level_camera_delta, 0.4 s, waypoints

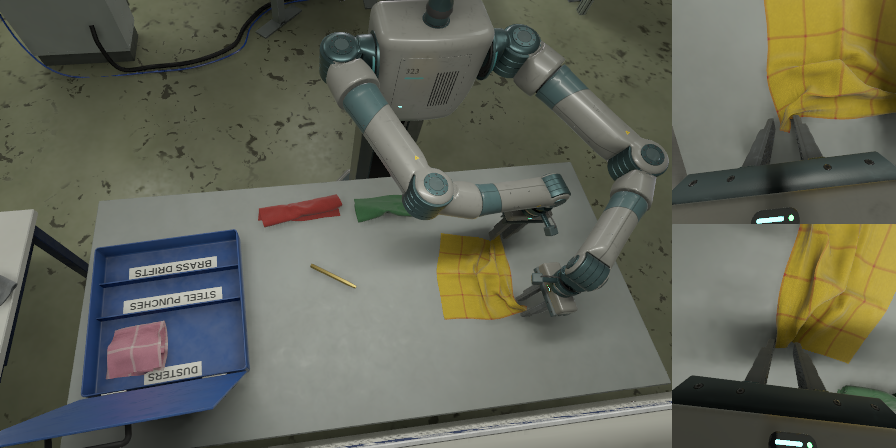R 546 1127 546, -12 99 -1, -99 -12 -12, 35. L 575 1127 321, -13 99 -3, -12 2 99, 34. Base. Camera 2045, 3 89 45, 100 -4 0

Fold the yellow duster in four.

R485465500501501500500 L490465500499521496505 B500500500
